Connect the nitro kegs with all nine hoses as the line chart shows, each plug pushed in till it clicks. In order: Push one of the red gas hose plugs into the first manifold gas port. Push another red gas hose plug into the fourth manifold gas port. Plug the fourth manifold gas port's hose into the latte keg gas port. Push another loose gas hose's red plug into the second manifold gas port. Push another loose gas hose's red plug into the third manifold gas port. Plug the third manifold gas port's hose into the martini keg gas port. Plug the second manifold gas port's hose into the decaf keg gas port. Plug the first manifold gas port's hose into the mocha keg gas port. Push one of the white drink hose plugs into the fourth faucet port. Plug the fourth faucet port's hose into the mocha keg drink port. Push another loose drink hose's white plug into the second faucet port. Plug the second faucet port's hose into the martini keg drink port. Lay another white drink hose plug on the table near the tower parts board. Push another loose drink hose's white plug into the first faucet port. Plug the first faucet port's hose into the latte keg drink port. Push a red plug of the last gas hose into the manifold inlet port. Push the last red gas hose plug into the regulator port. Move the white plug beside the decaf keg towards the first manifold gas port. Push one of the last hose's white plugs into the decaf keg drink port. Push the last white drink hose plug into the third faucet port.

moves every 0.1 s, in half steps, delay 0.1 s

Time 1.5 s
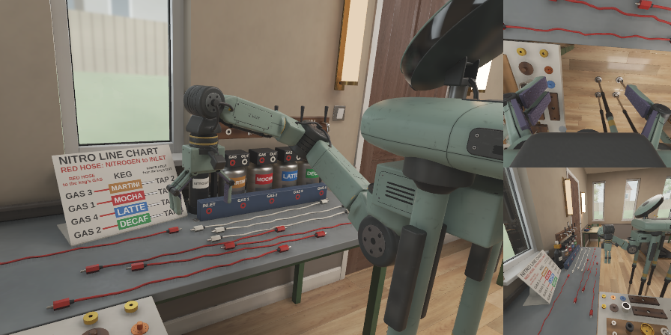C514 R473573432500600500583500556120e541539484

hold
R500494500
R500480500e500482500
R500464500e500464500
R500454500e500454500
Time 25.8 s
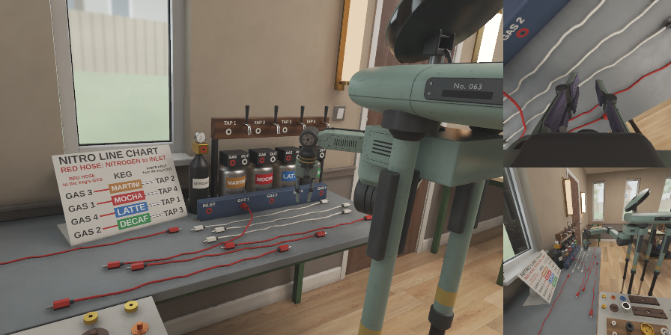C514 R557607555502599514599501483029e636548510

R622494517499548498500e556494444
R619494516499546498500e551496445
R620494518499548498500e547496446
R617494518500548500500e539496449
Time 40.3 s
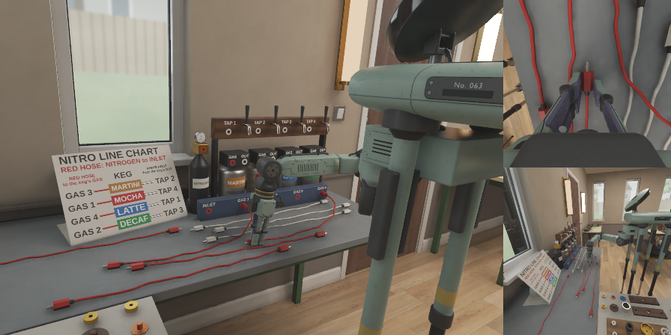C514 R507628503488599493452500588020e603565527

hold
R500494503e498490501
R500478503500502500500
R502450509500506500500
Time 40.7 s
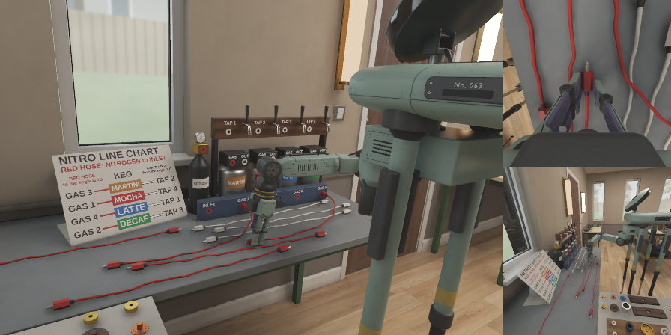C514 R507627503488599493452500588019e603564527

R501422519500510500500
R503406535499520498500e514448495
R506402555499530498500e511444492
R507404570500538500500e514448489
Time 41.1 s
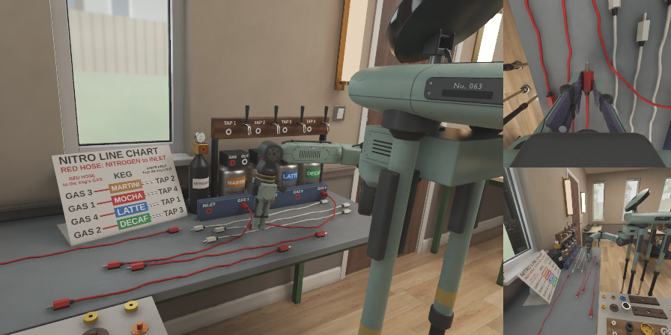C514 R508612507487599495460500592019e605556526

R507406580500544500500e512450489
R513412585500548500500e510450487
R520420587502546499500e512454486
R532426591502546499500e518460484
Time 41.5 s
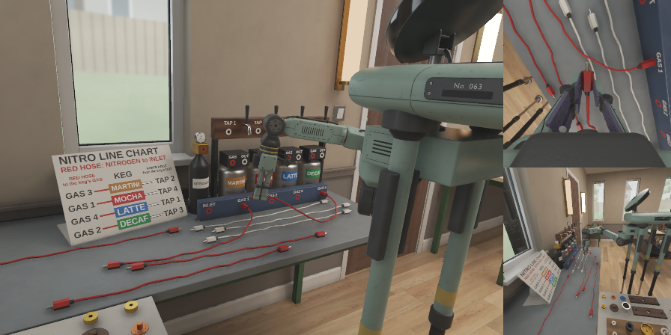C514 R510590526486599499495501600019e608543523

R545436594500544500500e524466482
R557446594501544502500e530472480
R568460592502540499500e533480481
R577470590502536499500e534488482
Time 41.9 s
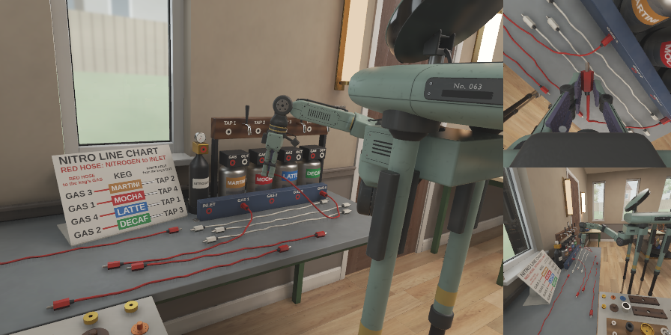C514 R519578543486599503524501597019e613538520

R584480590502534499500e536492481
R589488586502532499500e534496482
R592492584502530499500e531498485
R587494580502530499500e523500488
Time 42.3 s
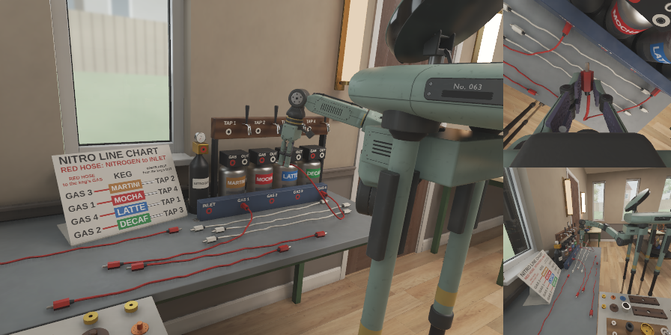C514 R536573563488599506548500588019e620536516

R583498583502534499500e514500492
R565508578500542500500
R533522568502552499500
R500528560502550499500
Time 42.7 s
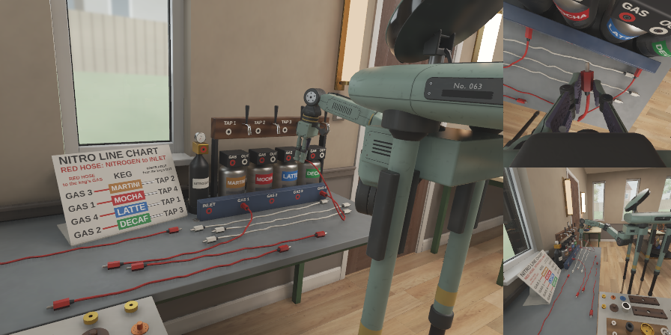C514 R554572580489599509569501572019e623537515

R479524555502536499500e452500523
R472514546502518499500e453498520
R477504532
R484500519
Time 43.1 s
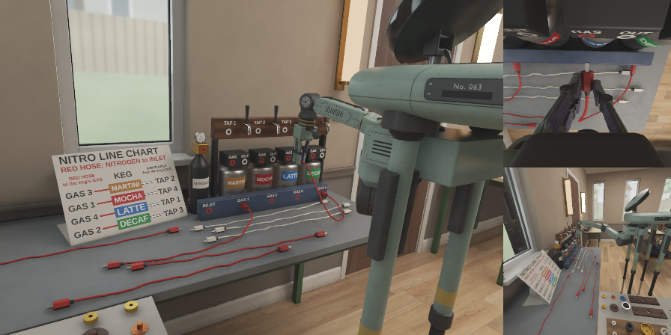C514 R552577592493599511586500551019e614537519

R492500509
R494500505
hold
R498500501
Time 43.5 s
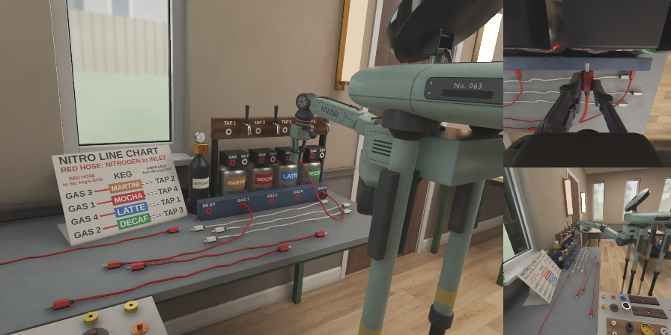C514 R550577595493599512586500551019e611538521

hold
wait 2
R496500505
R494502512501502502500
R492502513
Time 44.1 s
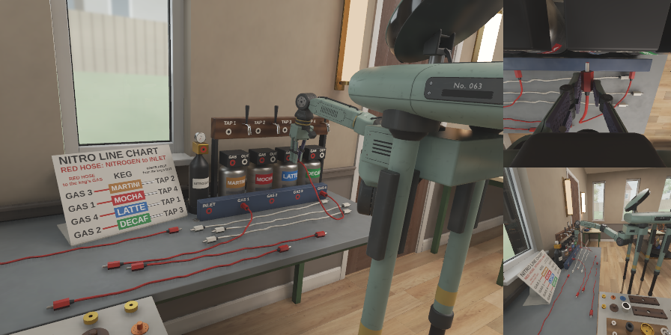C514 R549577596493599512586500551019e610538521

R494500512
R493498510
R493500510
R496500508
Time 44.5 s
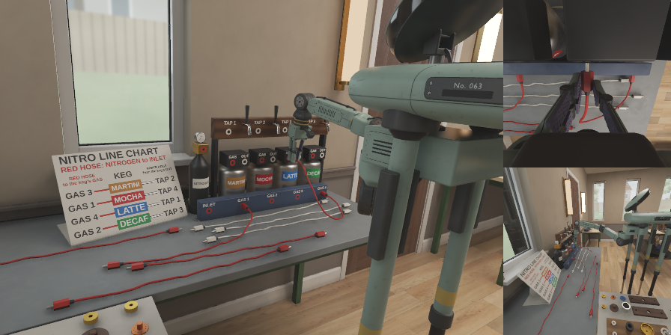C514 R547577598492599513587500550019e607538522

R498500507
hold
hold
R496500505503500500500
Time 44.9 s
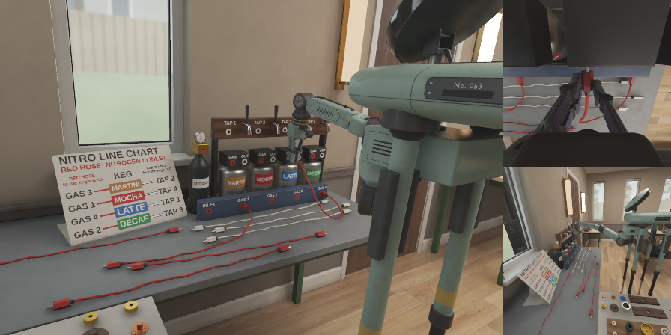C514 R547577599493599512586500550019e606539523

R494500509
R491500514503500500500
R490502517504500502500
R490502520
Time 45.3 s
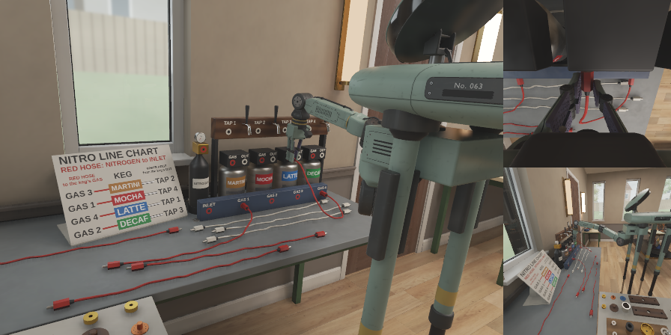C514 R546577601493599513586500550019e604539523

R487502522505500504500
R487502522
R490504520
hold
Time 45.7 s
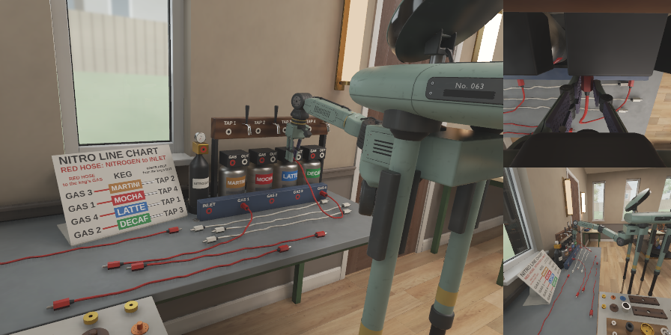C514 R546577602493599512586500551019e602539524

R489504518
R492502513
R496500505504502502500e504492499
R500500500503502500500e506490498
R500500497502500499500
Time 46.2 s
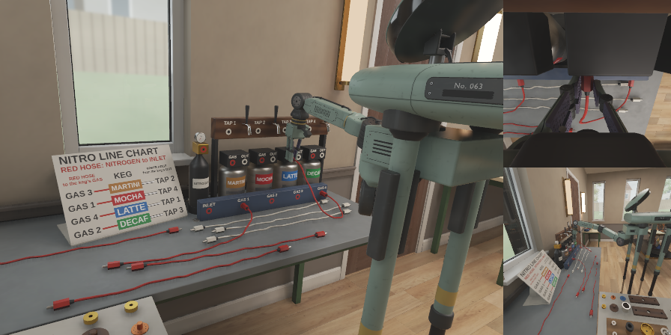C514 R545577602493599512586500550019e602539524

R502500496500500500500
hold
hold
R500498500500500500510
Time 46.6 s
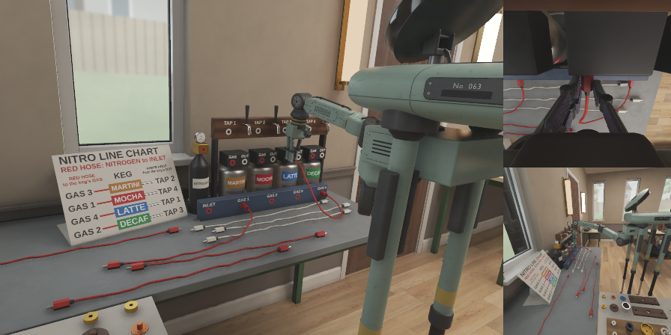C514 R545577602493599513586500550019e603538523

R500496500
R502484496
R506472488
R521462465
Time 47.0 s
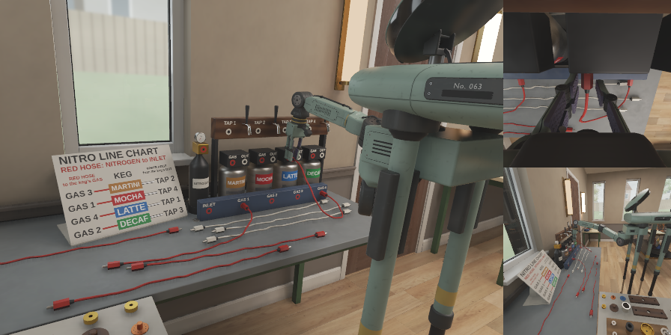C514 R546575601493599513586500550029e603538523

R536460438499502498500e565474470
R546472414499508498500e588474457
R545494402498518501500e596484451
R538518400498536501500e588492450
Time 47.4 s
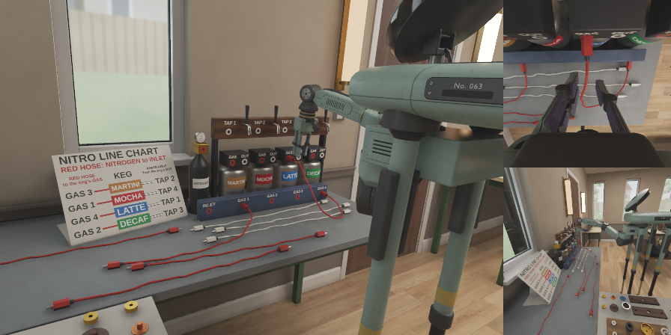C514 R553569587494599514588499547029e615533517

R526534404497550500500e570492453
R515544412497558500500e551492462
R511548417498562501500e539490466
R509550421497562502500e535508477
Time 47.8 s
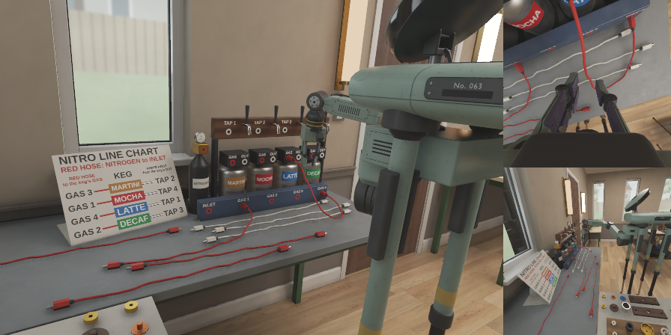C514 R559576567499599515599499512029e631531507

R509548421497562502500e531522485
R507546422497560500500e525514487
R509548421497560500500e520498480
R509546421498562501500
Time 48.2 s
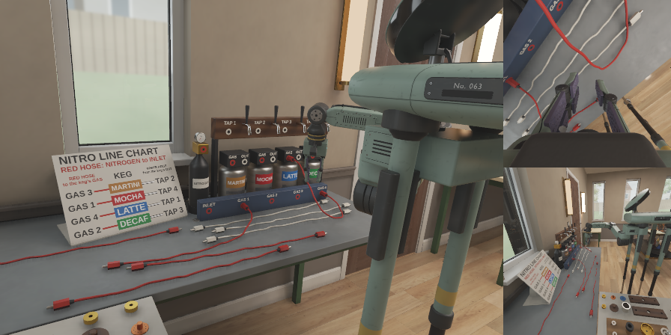C514 R561586550505599514594500466029e638533503

R509546424498560501500e516510488
R507550422497560500500e516528498
R507552422499560498500e513520498
R508560427500558500500e511510494
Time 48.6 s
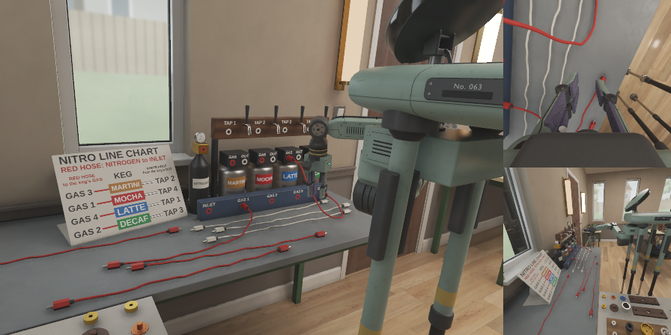C514 R562597533510599510570500429029e642534500

R507570435498552501500e508510497
R504572455498536501500
R502566476500520500500
R500548490
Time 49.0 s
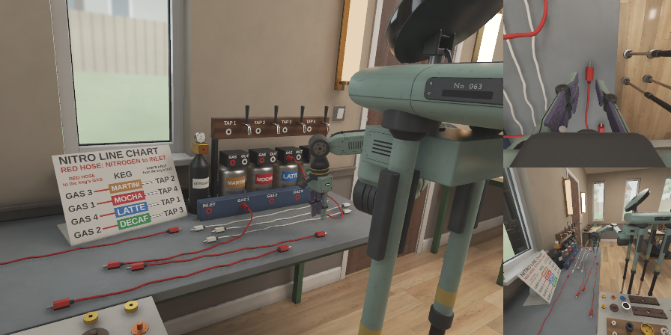C514 R564613521513599507543500410029e644538500

R500530497498502501500
R500514500
R500506500
R500502500
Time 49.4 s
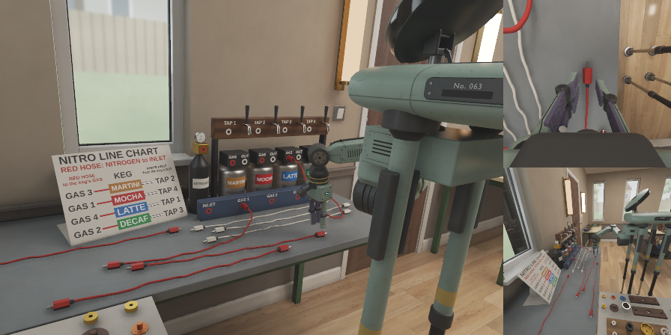C514 R564617521512599506542500409029e644541501

hold
hold
R500512500
R500526500
R499538498
